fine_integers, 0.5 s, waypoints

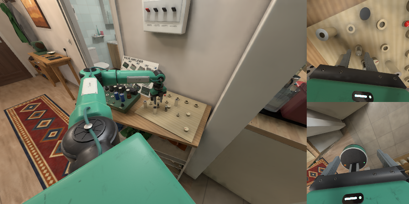R 551 -186 250, 0 0 -100, 0 -100 0, 110. L 504 519 65, 1 0 -100, 98 -21 1, 40. Base. Head 52 40. Camera 107 68 568, 47 60 -64, 79 -62 0
55069,-18619,24989,31401,6,-24,11000,50361,51941,6510,24358,19748,31,3986,0,0,0,9064,6969

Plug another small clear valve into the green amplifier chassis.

55076,-18607,25009,31393,5,-34,11000,50358,51918,4042,24358,19737,55,3986,5,-2,1,9062,6970
